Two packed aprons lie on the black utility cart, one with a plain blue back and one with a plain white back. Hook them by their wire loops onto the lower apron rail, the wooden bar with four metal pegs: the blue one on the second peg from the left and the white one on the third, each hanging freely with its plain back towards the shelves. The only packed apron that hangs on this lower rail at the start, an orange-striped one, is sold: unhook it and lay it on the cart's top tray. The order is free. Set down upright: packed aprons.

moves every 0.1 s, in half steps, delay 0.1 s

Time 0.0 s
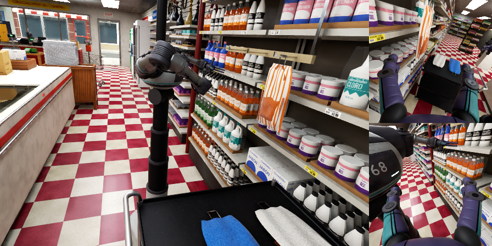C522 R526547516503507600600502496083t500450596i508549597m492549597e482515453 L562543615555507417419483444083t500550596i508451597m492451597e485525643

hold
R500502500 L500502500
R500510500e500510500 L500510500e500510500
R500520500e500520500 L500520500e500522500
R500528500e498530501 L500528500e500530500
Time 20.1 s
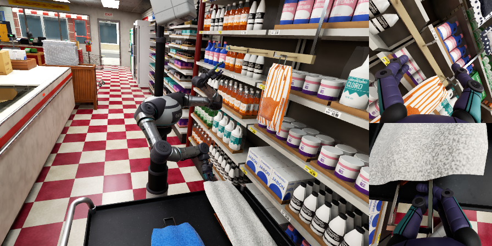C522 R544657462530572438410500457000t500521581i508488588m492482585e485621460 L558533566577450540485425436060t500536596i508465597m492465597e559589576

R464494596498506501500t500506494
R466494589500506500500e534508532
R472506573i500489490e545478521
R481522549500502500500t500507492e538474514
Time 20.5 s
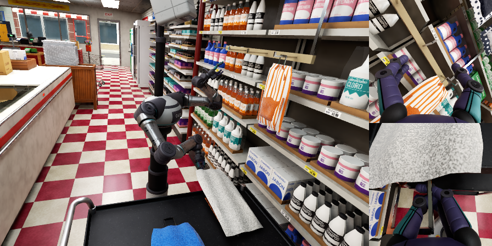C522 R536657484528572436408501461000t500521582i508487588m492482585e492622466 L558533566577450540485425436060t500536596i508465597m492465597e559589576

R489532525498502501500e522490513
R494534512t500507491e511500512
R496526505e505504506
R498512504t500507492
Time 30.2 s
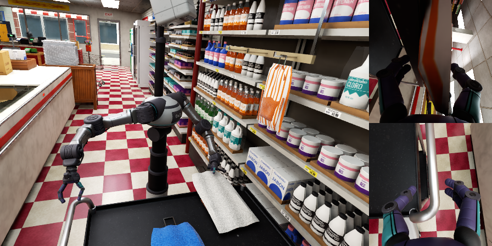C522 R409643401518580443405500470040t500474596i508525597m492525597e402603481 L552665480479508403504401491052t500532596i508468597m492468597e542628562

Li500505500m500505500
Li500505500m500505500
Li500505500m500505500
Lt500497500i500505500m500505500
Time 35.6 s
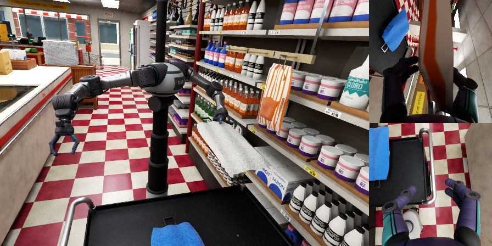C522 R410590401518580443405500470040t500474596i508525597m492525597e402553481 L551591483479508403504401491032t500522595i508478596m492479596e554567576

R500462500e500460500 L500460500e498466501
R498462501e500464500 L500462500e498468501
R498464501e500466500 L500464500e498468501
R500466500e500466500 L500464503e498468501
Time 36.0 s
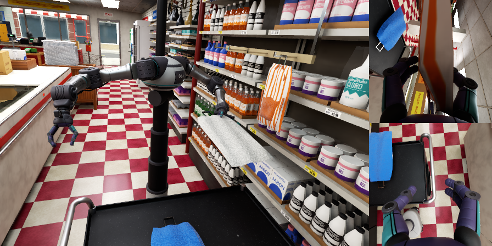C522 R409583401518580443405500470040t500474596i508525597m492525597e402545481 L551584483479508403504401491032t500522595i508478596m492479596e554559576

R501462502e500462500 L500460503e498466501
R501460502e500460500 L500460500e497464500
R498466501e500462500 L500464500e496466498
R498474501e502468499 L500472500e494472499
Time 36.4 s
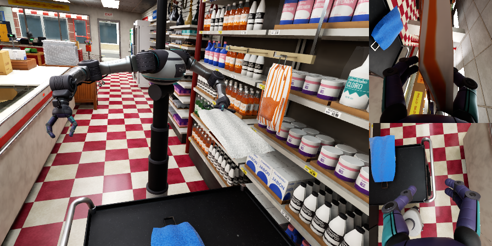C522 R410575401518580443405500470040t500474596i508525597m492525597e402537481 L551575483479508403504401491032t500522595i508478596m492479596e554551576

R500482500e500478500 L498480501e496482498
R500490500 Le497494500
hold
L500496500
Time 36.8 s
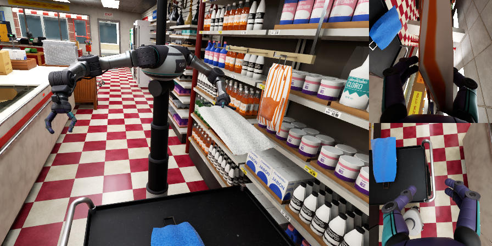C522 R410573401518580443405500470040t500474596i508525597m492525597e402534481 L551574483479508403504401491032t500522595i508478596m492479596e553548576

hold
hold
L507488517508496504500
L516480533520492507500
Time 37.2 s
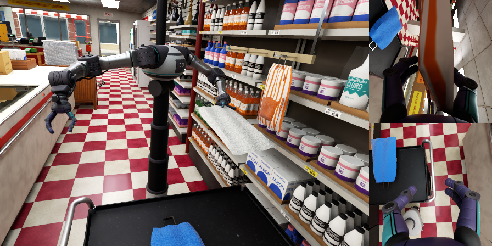C522 R410573401518580443405500470040t500474596i508525597m492525597e402534481 L552573484480511403506401487032t500522595i508478596m492479596e554546577

R500498503 L521476542527490510500
L522474543528488512500
L521474542528488512500
L521476542528488512500
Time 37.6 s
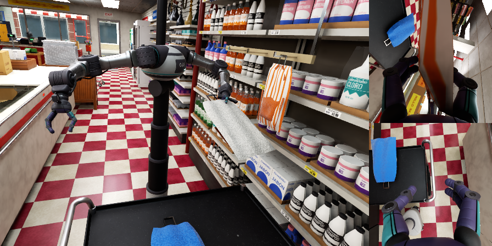C522 R410573401518580443405500470040t500474596i508525597m492525597e402534481 L556569494486532406516407466032t500522595i508478596m492479596e559532584

L520474545528488512500
L520472545528488512500
L520470547527486513500
L518468549527484513500
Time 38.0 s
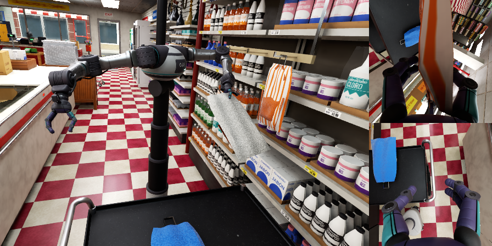C522 R410573401518580443405500470040t500474596i508525597m492525597e402534481 L561563505492554416531421447032t500522595i508478596m492479596e559511587

L516466553525482514500
L514462557522480513500
L511458559519478513500
L508456561518476514500
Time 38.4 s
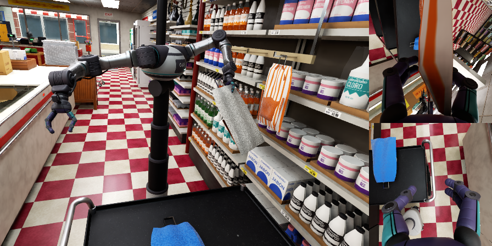C522 R410573401518580443405500470040t500474596i508525597m492525597e402534481 L564557516497566425546434440032t500522595i508478596m492479596e550490586

L506454565515472517500
L504452566512470516500
L501452566511472515500
L500452564511472515500
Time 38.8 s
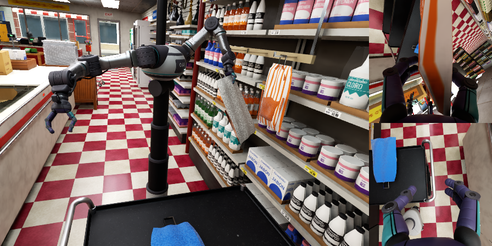C522 R410573401518580443405500470040t500474596i508525597m492525597e402534481 L565547531504574432566447446032t500522595i508478596m492479596e537475588

L500452564511472515500
L501454566512472513500
L504456566511472515500
L508456566509470516500
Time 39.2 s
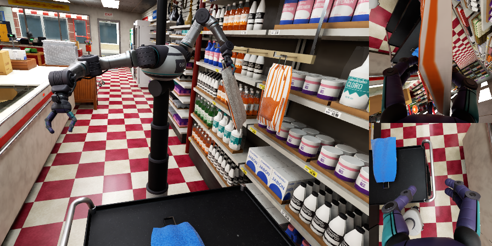C522 R410573401518580443405500470040t500474596i508525597m492525597e402534481 L566537545510580441582460459032t500522595i508478596m492479596e522467586

L514460567508470514500e459488471
L520462567507470512500e471494464
L524466567504468512500e488500467
L528470566503466510500e503504470
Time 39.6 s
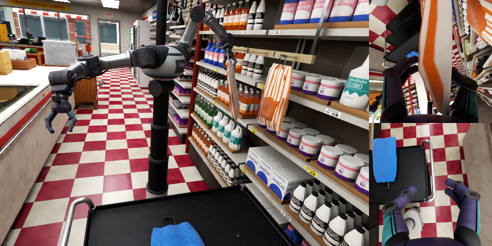C522 R410573401518580443405500470040t500474596i508525597m492525597e402534481 L571529562515584448594472482032t500522595i508478596m492479596e516465579

L536472566500466510500e517508475
L541476566497466510500e530512480
L544480564497466510500e539516486
L546482563498466507500e544520493
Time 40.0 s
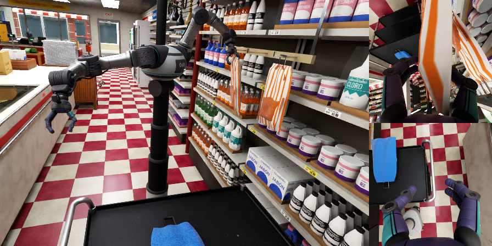C522 R410573401518580443405500470040t500474596i508525597m492525597e402534481 L580524576521585452598480507032t500522595i508478596m492479596e522468575

L545482561496468505500e543520501
L543482558495470506500e536518516
L531486546496476505500e527512520
L520490530498484504500e515506514
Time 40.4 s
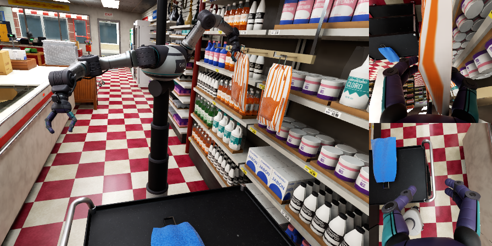C522 R410573401518580443405500470040t500474596i508525597m492525597e402534481 L588521587527585454595484526032t500522595i508479596m492479596e530472577

L509494513498492501500e506502508
Le500500503
hold
L498498501502500499500
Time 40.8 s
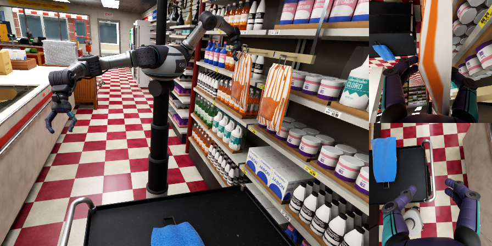C522 R410573401518580443405500470040t500474596i508525597m492525597e402534481 L589521588528585455594485529032t500522595i508479596m492479596e531472578

hold
L501498502
L515498504501500502500
L531498509500500503500
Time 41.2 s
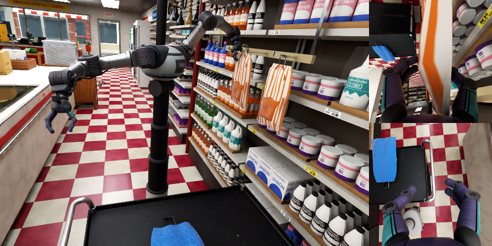C522 R409573401518580443405500470040t500474596i508525597m492525597e402534481 L591521589527586456595485529032t500522595i508479596m492479596e533473578

L539498513498500504500
L541498515
L539498513498500504500
L538498512
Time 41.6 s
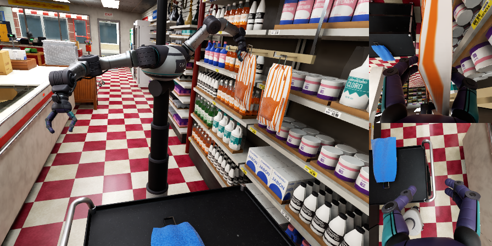C522 R410573401518580443405500470040t500474596i508525597m492525597e402534481 L599521592524586455595488529032t500522595i508479596m492479596e540478584

L535502511497500502500
L531508509494500502500
L519514506493500500500
L510518503492500499500
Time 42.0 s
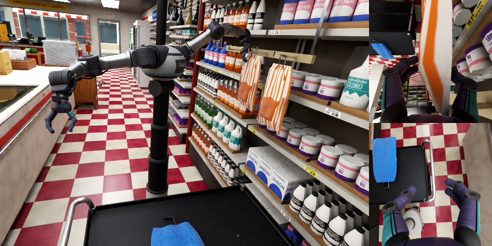C522 R410573401518580443405500470040t500474596i508525597m492525597e402534481 L606523594523585452595491529032t500522595i508479596m492479596e546485589

L504520499489500498500
L502520499489500498500
L502520499490502500500
L500518500492502499500
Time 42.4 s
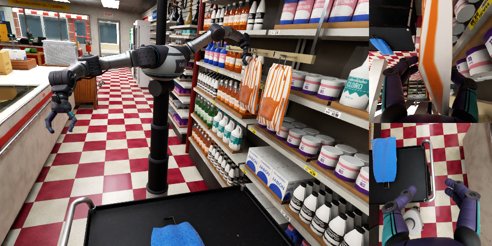C522 R410573401518580443405500470040t500474596i508525597m492525597e402534481 L607528593523580445595493529032t500522595i508479596m492479596e547487591

L500508500
hold
hold
hold
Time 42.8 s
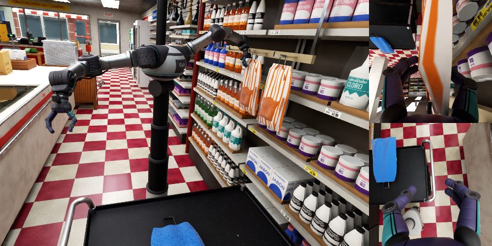C522 R410573401518580443405500470040t500474596i508525597m492525597e402534481 L607529593523580444595493529032t500522595i508479596m492479596e548487592

hold
L500500500t500477491i500519494m500519494
Lt500499500i500501500m500501500
Lt500501500i500499500m500499500
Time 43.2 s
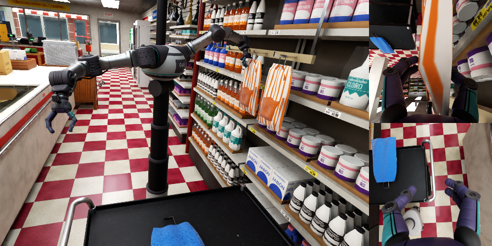C522 R410573401518580443405500470040t500474596i508525597m492525597e402534481 L607529593523580444595493529034t500523595i508478596m492478596e548487592

hold
Lt500499500m500499500
Lt500500499i500499500
Lt500504500i500496500m500496500
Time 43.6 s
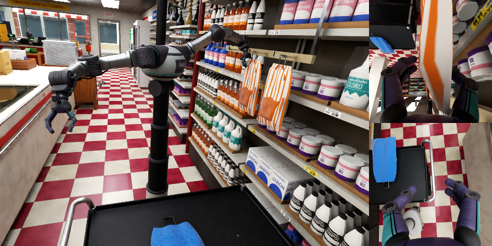C522 R410573401518580443405500470040t500474596i508525597m492525597e402534481 L607529593523579444595493529038t500525596i508476596m492476597e548487592

Lt500509500i500491500m500491500
Lt500509500i500491500m500491500
Lt500506500
Li500497500m500497500
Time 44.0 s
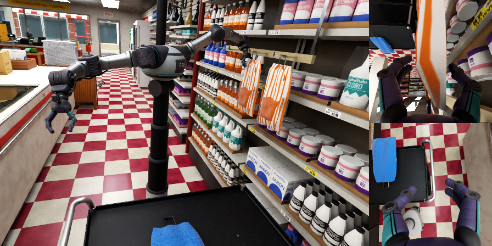C522 R410573401518580443405500470040t500474596i508525597m492525597e402534481 L607529593524579444595493529054t500533595i508467596m492468597e548487592

hold
hold
hold
L498490507
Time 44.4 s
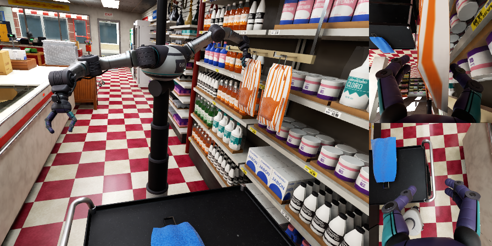C522 R410573401518580443405500470040t500474596i508525597m492525597e402534481 L607529593523579444595493529056t500534595i508467596m492467597e548487592

L492474516502500496500
L488464524503500490500
L484458529503500490500
L484456529503500490500
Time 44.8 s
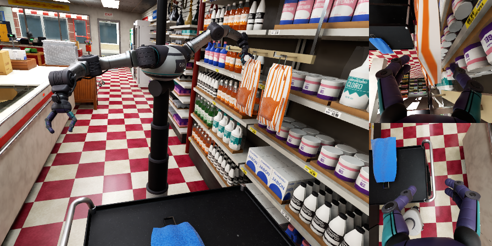C522 R410573401518580443405500470040t500474596i508525597m492525597e402534481 L604522598528579445595487529056t500534595i508467596m492467597e544483594

L486456528503500490500
L474462522503500490500
L452474508503500490500
L428486493503500490500e443448460
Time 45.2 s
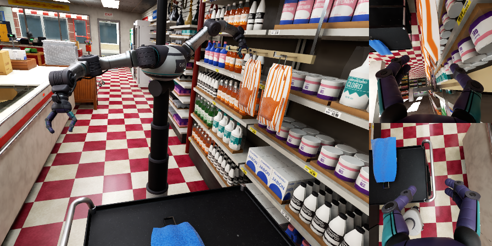C522 R410573402518580443405500470040t500474596i508525597m492525597e402534481 L598514602534578447593479529056t500534595i508467596m492467597e537477594

L408496483503500490500e442454434
L406498480505500489500e448468426
L414500481503500490500e456480430
L432500485502500493500e470490445
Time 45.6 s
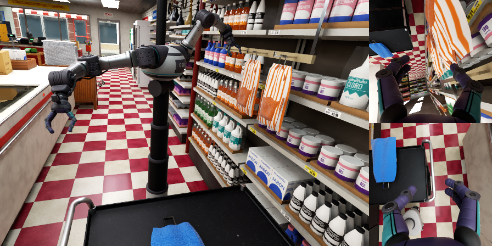C522 R409573401518580443405500470040t500474596i508525597m492525597e402534481 L579514598540576449591471529056t500534595i508467596m492467597e526469579

L456500490502500496500e481496464
L476502495500500497500e491500482
hold
L497500500
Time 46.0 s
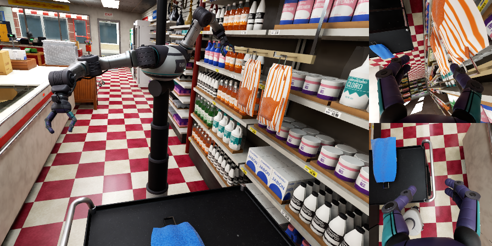C522 R410573401518580443405500470040t500474596i508525597m492525597e402534481 L572514597542575450591469529056t500534595i508467596m492467597e523468574

hold
hold
hold
hold
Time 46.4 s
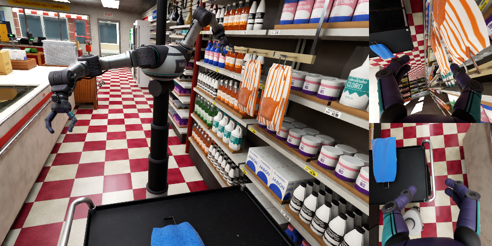C522 R410573401518580443405500470040t500474596i508525597m492525597e402534481 L572514597542576450591469529056t500534595i508467596m492467597e523468574

hold
hold
hold
R500500500
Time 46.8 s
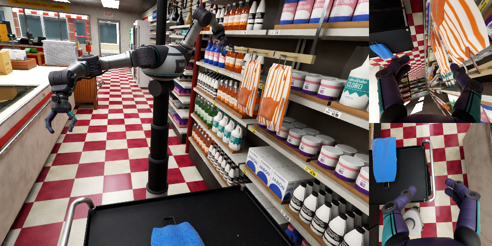C522 R410573401518580443405500470040t500474596i508525597m492525597e402534481 L572514597542576450591469529056t500534595i508467596m492467597e523468574

R500506500e500508500 L500506500e501506502
R500514500e500516500 L501514502e501516502
R500522500e500524500 L500524500e500526500
R500530500e500532500 L500532500e500532500
